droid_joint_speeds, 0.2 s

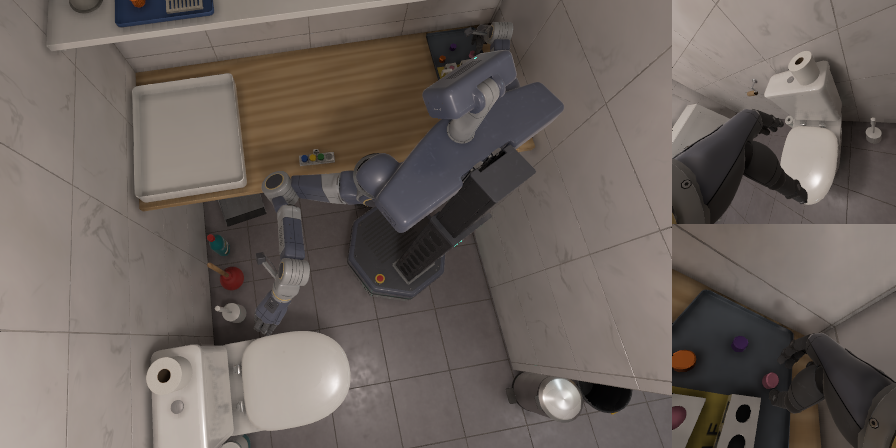R joints 84 39 -43 79 25 -70 4, 406 -622 873, 0 0 -100, 74 -67 0, 42, tips 15 18 125, 24 75 126, 6 75 125, -10 40 65, -21 39 59. L joints 51 69 73 107 -46 -86 -44, 7 640 1014, 0 0 -100, 22 -97 0, 96, tips 15 12 123, 21 -106 124, 4 -106 125, -13 -107 122, -28 -104 102. Torso joints 598. Base. Camera -179 542 2205, 23 -17 -96, -60 -80 0

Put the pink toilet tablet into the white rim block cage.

[0.00, -0.07, -0.01, -0.05, -0.03, 0.09, -0.02, 0.63, 0.000, 0.025, 0.000, 0.000, -0.027, 0.000, 0.002, -0.021, 0.000, 0.000, 0.000, 0.000, 0.000, 0.000, 0.000, 0.00, 0.00, 0.00, 0.00, 0.00, 0.00, 0.00, 0.00, 0.000, 0.000, 0.000, 0.000, 0.000, 0.000, 0.000, 0.000, 0.000, 0.000, 0.000, 0.000, 0.000, 0.000, 0.000, 0.000, 0.000, 0.000, 0.00]
